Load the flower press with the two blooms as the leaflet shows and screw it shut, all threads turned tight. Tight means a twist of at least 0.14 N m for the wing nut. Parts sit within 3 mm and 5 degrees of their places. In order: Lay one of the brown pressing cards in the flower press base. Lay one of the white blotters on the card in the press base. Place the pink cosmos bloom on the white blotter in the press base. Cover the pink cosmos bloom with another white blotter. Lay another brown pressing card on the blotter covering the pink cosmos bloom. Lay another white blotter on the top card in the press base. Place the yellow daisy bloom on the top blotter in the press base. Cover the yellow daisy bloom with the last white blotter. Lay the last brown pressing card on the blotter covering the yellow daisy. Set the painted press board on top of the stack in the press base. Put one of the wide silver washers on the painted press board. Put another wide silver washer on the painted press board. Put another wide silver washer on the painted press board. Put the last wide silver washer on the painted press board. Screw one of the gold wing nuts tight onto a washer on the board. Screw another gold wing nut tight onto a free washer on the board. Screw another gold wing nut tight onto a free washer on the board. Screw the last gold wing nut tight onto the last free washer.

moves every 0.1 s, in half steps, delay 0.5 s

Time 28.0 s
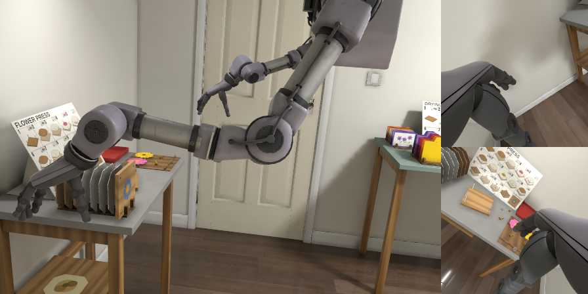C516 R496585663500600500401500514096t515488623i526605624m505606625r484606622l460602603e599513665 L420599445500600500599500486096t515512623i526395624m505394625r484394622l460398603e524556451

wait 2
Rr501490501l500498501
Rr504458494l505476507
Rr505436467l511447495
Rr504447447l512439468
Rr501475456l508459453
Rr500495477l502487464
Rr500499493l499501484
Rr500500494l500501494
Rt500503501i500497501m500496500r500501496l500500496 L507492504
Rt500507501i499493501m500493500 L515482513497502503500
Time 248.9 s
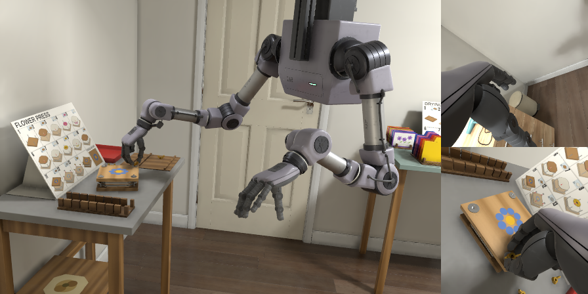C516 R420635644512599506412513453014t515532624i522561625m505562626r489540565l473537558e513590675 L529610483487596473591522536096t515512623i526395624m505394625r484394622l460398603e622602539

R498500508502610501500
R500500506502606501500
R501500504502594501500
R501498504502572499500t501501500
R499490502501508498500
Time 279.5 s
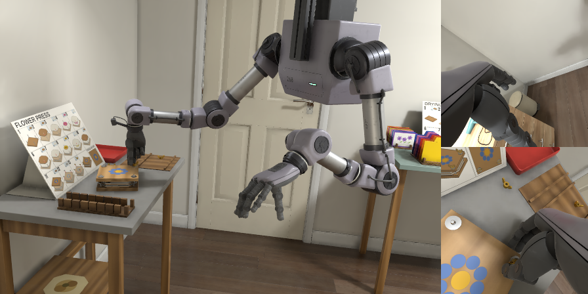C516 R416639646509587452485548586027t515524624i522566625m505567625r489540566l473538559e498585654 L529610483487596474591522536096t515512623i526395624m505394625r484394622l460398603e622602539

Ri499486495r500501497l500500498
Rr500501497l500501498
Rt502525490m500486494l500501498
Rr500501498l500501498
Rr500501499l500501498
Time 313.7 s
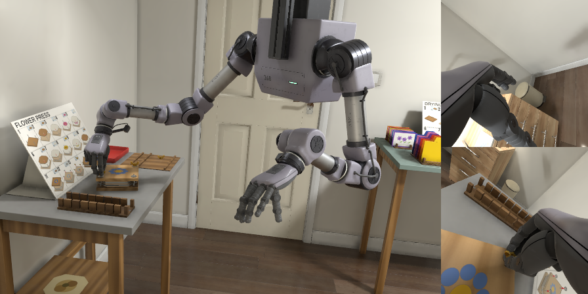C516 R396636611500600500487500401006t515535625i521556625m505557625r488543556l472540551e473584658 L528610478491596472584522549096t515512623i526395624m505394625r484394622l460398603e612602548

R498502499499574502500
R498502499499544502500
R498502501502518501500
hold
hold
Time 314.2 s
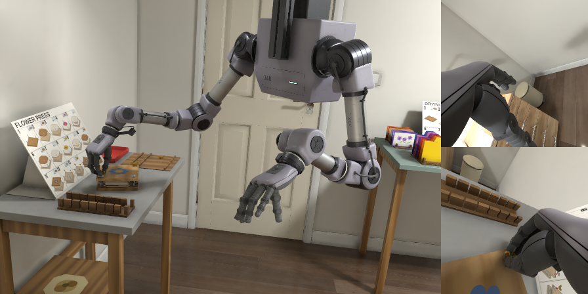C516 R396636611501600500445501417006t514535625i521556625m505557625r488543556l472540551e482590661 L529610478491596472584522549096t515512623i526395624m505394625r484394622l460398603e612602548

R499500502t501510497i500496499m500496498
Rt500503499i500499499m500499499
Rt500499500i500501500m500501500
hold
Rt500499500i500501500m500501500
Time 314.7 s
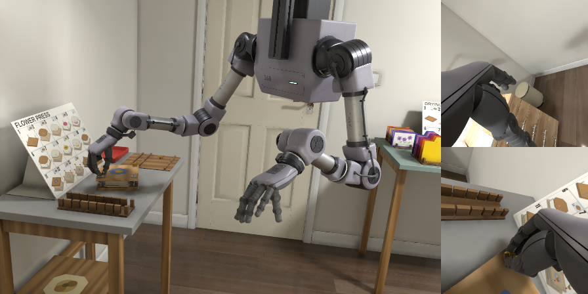C516 R395636610500600500420500440006t514535625i521556625m505557625r488543556l472540551e488594657 L529610478491596472584522549096t515512623i526395624m505394625r484394622l460398603e612602548

Rt500499500i500501500m500501500
Rt500497500i500503500m500503500
Ri500503500
hold
Ri500502500r500499502l500499502
R501500498500502500500t501501499r500499505l500499504
R499496496504516495500r500499506l500499504
R498492493508536488500r500499505l500499505
R496492493507558483500r500499505l500499504
R493494496507576483500r500499504l500499504
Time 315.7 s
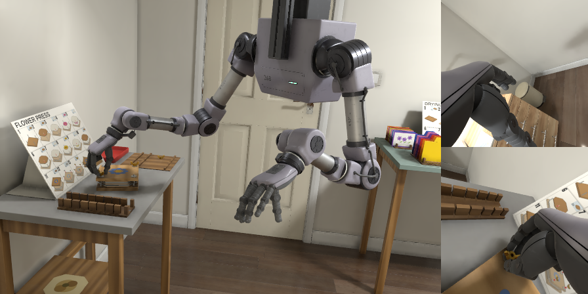C516 R395636611500600500420500440015t514531625i522560625m505561625r488543556l472540551e488594658 L528610478491596472584522549096t515512623i526395624m505394625r484394622l460398603e612602548

R494498500505590481500
R493500502503600482500r500500502
R495500505501604488500t501505499i500498499m500497499r500499500
R496500505501606496500t502510498i500496499m500495499r500500497l500500497
R498500506500606500500t502513497i500494499m500494498
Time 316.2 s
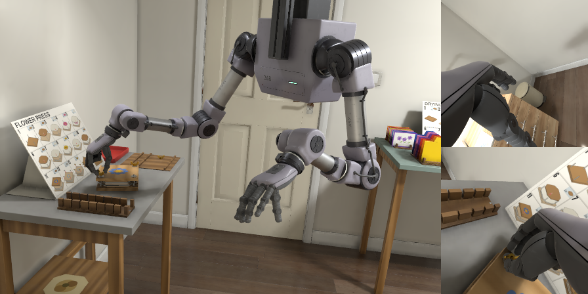C516 R395635610509600502406510467015t515532624i522561625m505561625r489540563l473538558e487595650 L528610478491596472584522549096t515512623i526395624m505394625r484394622l460398603e612602548

R498500506502606501500i500496499r500500497
R498498506502608501500t501507498r500500497l500500498
R498498506502604501500t501503499m500498500l500500498
R500498506500594500500t501500500i500502501m500499500r500500497l500500498
R501496504501572498500t501499500m500500501r500501498l500501498
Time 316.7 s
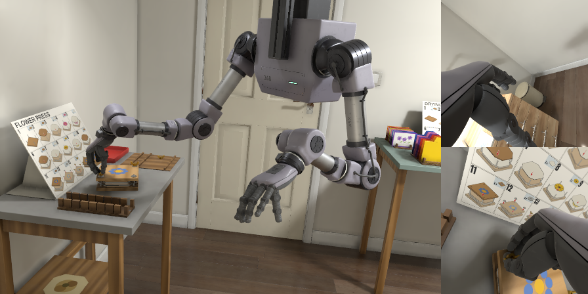C516 R394635610517598489417520552011t515533624i521559624m505560625r489540564l473538558e483592634 L529610478491596472584522549096t515512623i526395624m505394625r484394622l460398603e612602548

R499490502501510498500t501499500i500503501r500501499l500501499
R497482497500444500500t501499501r500501501l500501501
R499482496500402500500i500503501m500502500r500500503l500500502
R500484494500382500500t500497501i500503501m500503500r500499506l500499505
R500490494500376500500
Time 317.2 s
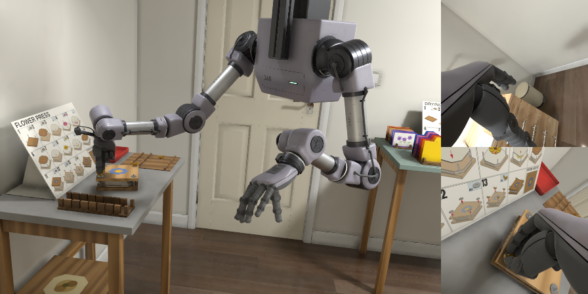C516 R394635611503598480481520596006t514537623i521556624m505558625r489540560l473538555e475584623 L529610478491596472584522549096t515512623i526395624m505394625r484394622l460398603e612602548

R500496494500374500500r500499504l500499504
R504500495500376500500r500500502
R504502493498376501500
R505500495498374501500
R505500497498376499500
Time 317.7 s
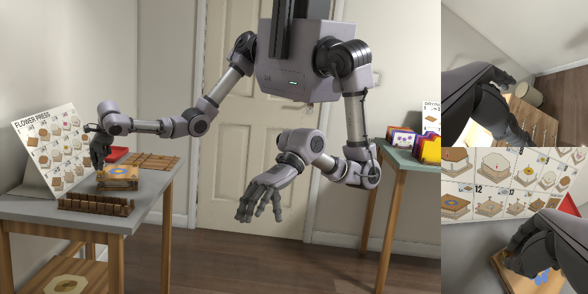C516 R394631610514598486432520570012t515534624i522560625m505560625r489540563l473538557e479588628 L528610478491596472584522549096t515512623i526395624m505394625r484394622l460398603e612602548

R507500498498374499500
R507500498498376499500
R506500500498376499500
R506500502499376498500
R505498505499376498500
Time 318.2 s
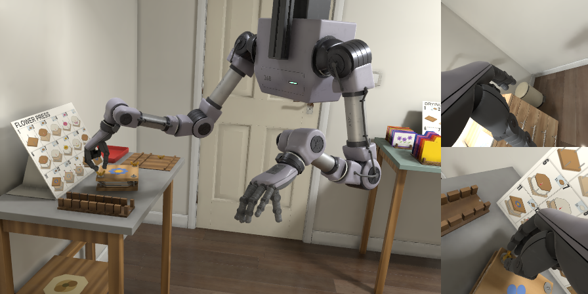C516 R395631610519598507407520470014t515533624i522561626m505561625r489540566l473537560e483592643 L529610478491596472585522549096t515512623i526395624m505394625r484394622l460398603e612602548

R505498505499384498500
R503498503499424498500
hold
hold
hold
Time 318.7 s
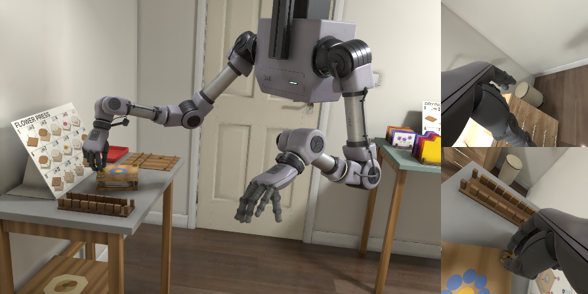C516 R396631610504598520475521405014t515533624i522561626m505561625r489540566l473537560e473585649 L529610478491596472584522549096t515512623i526395624m505394625r484394622l460398603e612602548

R502514499500510500500
R502526499500526500500
R501524496501558498500
R497514497501590498500
R495504496500610500500
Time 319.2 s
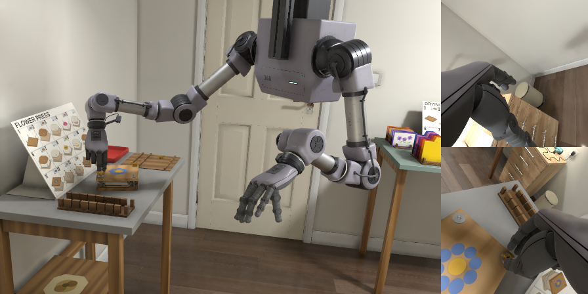C516 R396631611494598519529520406014t515533624i522561626m505561625r489540566l473537560e466579644 L529610478491596472584522549096t515512623i526395624m505394625r484394622l460398603e612602548

R495502496501618502500
R494502498501622502500
R492502500499626502500
R493502502500624500500
R495502505502624501500
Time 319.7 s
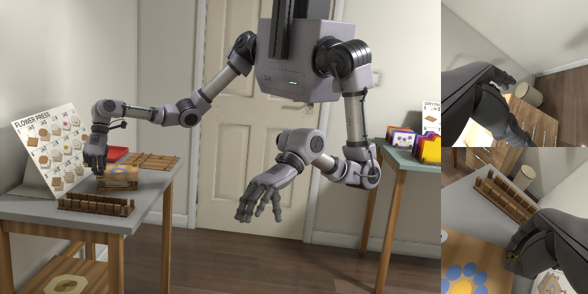C516 R396635610505598520482521404015t515532624i522561626m505562625r489540566l473537560e471584647 L528610478491596472584522549096t515512623i526395624m505394625r484394622l460398603e612602548

R495500505502624501500m500499500
R496502505502624501500
R498502508502624501500
R500500508504628499500t501502500
R500500508502628499500
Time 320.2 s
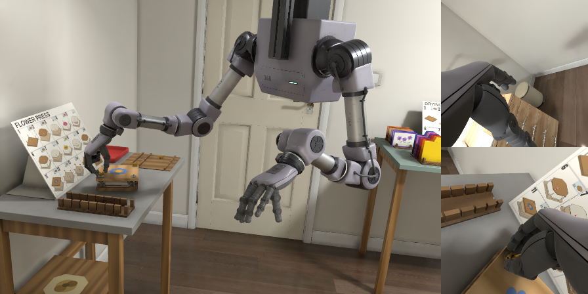C516 R395635610520598505406521472015t515532625i522561626m505562625r489540566l473537560e482592646 L528610478491596472584522549096t515512623i526395624m505394625r484394622l460398603e612602548

R502500507502620499500t500501500m500498500
R502500507502610499500
R503498505502586499500
R502490501502520501500t500501499
R499482498500450500500
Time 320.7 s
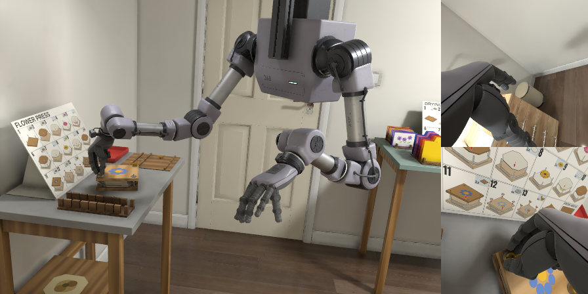C516 R394635610514598485434520572014t515532625i522561626m505562626r489540566l473537560e482590631 L528610478491596472584522549096t515512623i526395624m505394625r484394622l460398603e612602548

R499482496500404500500m500499499
R497484495500388500500
R500490494500380500500t500499501m500501500
R502496494498382499500
R504500495498378499500
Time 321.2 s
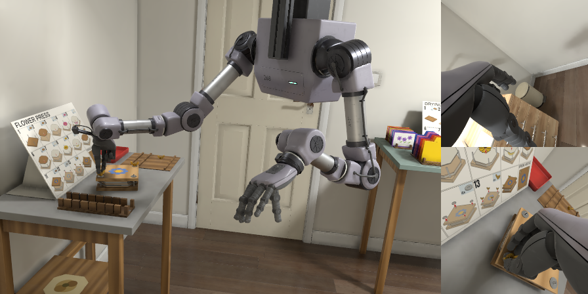C516 R394634611502598480491520598014t515532625i522561626m505561626r489540566l473537560e473582622 L528610478491596472584522549096t515512623i526395624m505394625r484394622l460398603e612602548

R504500495498378499500
R504500495498380501500
R505500495498382501500
R507500498498384499500
R506498500499384498500
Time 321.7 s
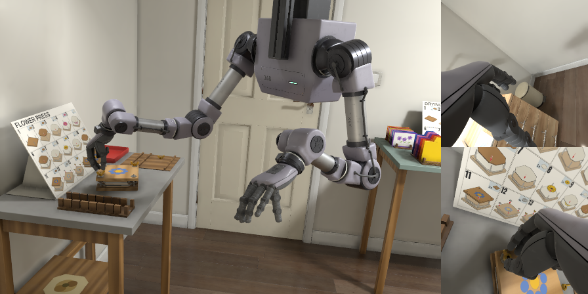C516 R394631610518598491415520549014t515532625i522561626m505561625r489540566l473537560e482591633 L528610478491596472584522549096t515512623i526395624m505394625r484394622l460398603e612602548

R504498499499380498500
R506500502498380499500
R506500502496380499500
R505498504497390497500
R501498502499430498500
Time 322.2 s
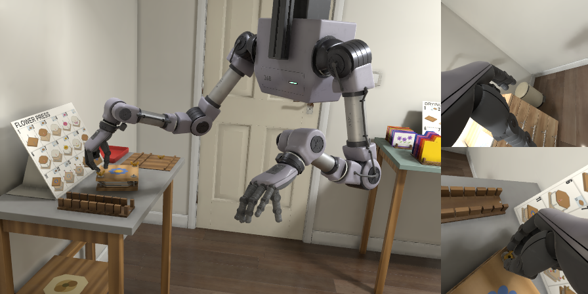C516 R396631610516598513423521440014t515532625i522561626m505561625r489540566l473537560e481591647 L529610478491596472585522549096t515512623i526395624m505394625r484394622l460398603e612602548

hold
R504502501501494498500
hold
hold
hold
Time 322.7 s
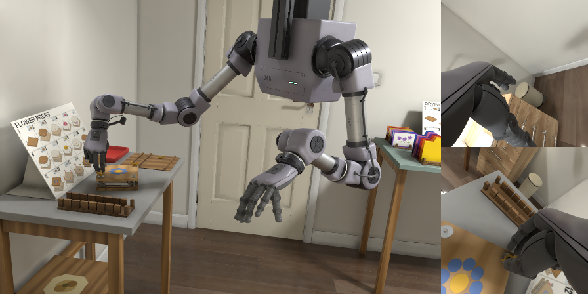C516 R396631611498598520510520403014t515532625i522561626m505561625r489540566l473537560e470583647 L528610478491596472584522549096t515512623i526395624m505394625r484394622l460398603e612602548

hold
R498512499500504500500
R494522498499514502500
R495522496499546502500
R497514497500582500500
R496508499500606500500
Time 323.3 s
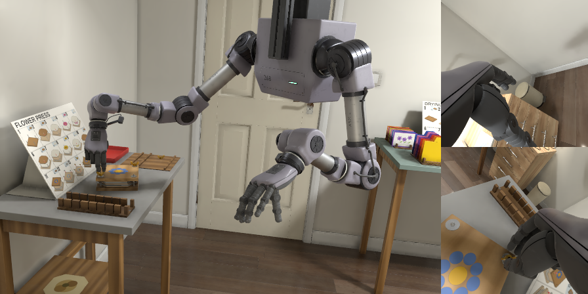C516 R397631611497598520516520403014t515532625i522561626m505561625r489540566l473537560e468581646 L528610478491596472584522549096t515512623i526395624m505394625r484394622l460398603e612602548

R494504498500616500500
R494502498500624500500
R494502500500624500500t501501499
R493502502501624502500
R495502503502624501500t501502499
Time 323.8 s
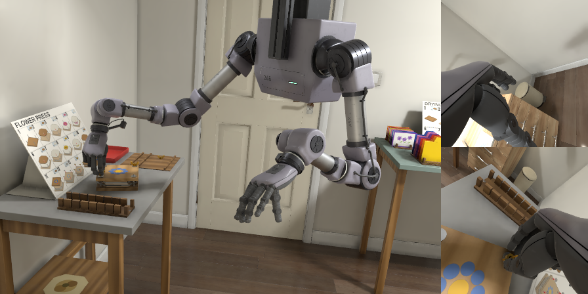C516 R396635610503598520485520403015t515532625i522561626m505562626r489540566l473537560e472584648 L528610478491596472584522549096t515512623i526395624m505394625r484394622l460398603e612602548

R497500503502620501500m500499499
R495500505502624501500
R496500505502624501500t501502500
R498500506502622501500m500498500
R500500506502620499500t502503500
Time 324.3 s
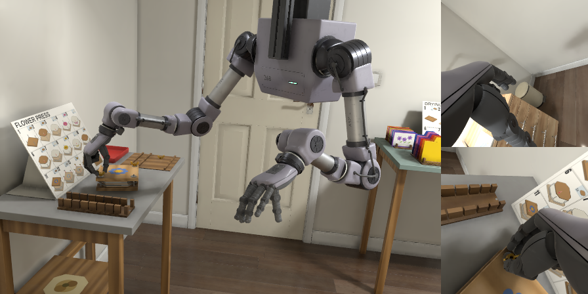C516 R395635610519598506408520466016t515531625i522561626m505562626r489540566l473537560e482592645 L528610478491596472584522549096t515512623i526395624m505394625r484394622l460398603e612602548

R501498504502618499500t502503499
R501498504502608499500
R503496503502584499500t502503499
R499488502501516498500
R498482499500446500500
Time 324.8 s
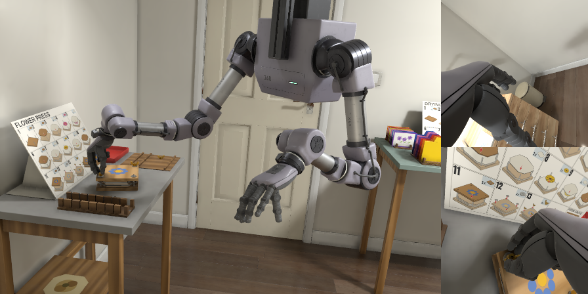C516 R394635610514598486428520566015t514531624i522561626m505562625r489540566l473537560e482590630 L529610478491596472584522549096t515512623i526395624m505394625r484394622l460398603e612602548

R499482498500402500500
R502486494501384498500t499499501m500501500
R500490492500378500500t499498501
R500496492500376500500
R504500495500374500500
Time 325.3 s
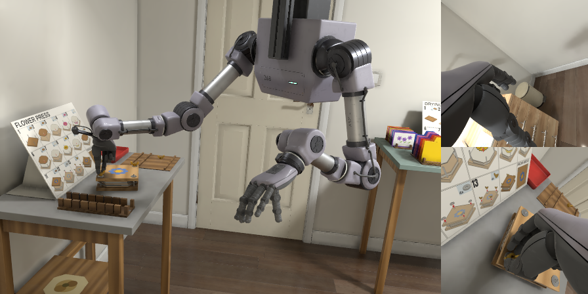C516 R393634611502598480490520597013t516533624i522561626m505561626r489540566l473537560e473582622 L528610478491596472584522549096t515512623i526395624m505394625r484394622l460398603e612602548

R504500495500376500500
R505500495498378501500
R505500495498378499500
R506500500498376499500
R504498499498376499500
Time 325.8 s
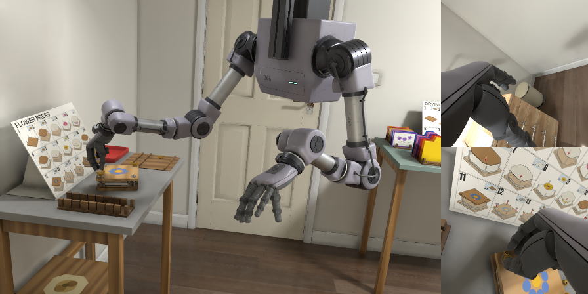C516 R394631610517598489418520554013t516533624i522561626m505561625r489540566l473537560e482591633 L528610478491596472584522549096t515512623i526395624m505394625r484394622l460398603e612602548

R506498502499378498500
R508500502499378498500
R507500504499378498500
R505500504499382498500
R504498501499424498500
